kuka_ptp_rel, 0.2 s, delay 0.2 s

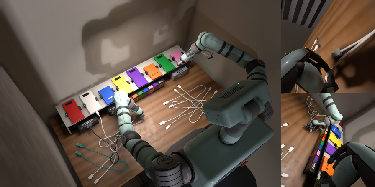R joints 46 64 -31 93 124 -86 -23, 498 -267 1043, 8 -2 -100, 26 97 0, 11, tips 14 22 90, 14 56 91, 5 37 63. L joints 50 9 -25 44 106 -117 -96, 474 58 817, 14 -27 -95, 88 48 0, 2, tips 15 -28 90, 16 -50 91, 5 -37 53. Torso joints 317. Base. Camera -61 446 2074, 44 -32 -84, -56 -83 2

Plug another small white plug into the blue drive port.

R: PTP_REL {A1 -0.01, A2 -0.01, A3 0.01, A4 -0.05, A5 0.02, A6 -0.01, A7 -0.04}
R: GRIP(11.4)
L: PTP_REL {A1 -4.16, A2 4.65, A3 1.53, A4 12.54, A5 -0.23, A6 3.61, A7 12.52}
L: GRIP(0.0)
L: SET_thumb({thumb_x -0.7, thumb_y -1.2, thumb_z -0.8})
L: SET_index({index_x 0.1, index_y 1.9, index_z -1.0})
L: SET_middle({middle_x 0.0, middle_y -1.0, middle_z -0.9})
